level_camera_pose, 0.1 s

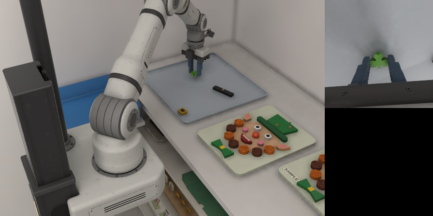R 109 934 1562, 0 100 0, 74 0 -68, 32. Base. Camera 1808, -2 58 81, 100 3 0
R527733640500600500574500432032 B500500500

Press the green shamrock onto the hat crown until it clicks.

R531727636500600500572500431000
